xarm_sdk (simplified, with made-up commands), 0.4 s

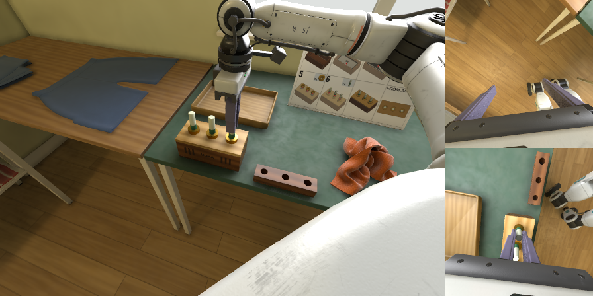R 474 -265 936, 0 0 -100, -66 75 0, 17. L 399 297 1013, 0 0 -100, -1 -100 0, 128. Base. Head -30 48. Camera 138 -39 1291, 58 -34 -74, -50 -87 0
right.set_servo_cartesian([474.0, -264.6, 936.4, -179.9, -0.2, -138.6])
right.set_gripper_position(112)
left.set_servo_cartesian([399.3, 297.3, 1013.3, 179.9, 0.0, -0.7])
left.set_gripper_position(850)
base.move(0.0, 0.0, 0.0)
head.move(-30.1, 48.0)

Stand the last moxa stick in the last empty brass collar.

right.set_servo_cartesian([474.4, -264.8, 936.4, -180.0, -0.1, -138.6])
right.set_gripper_position(265)
left.set_servo_cartesian([399.9, 222.5, 1010.3, 180.6, -0.7, -18.4])
left.set_gripper_position(602)
base.move(0.3, 0.1, 0.0)
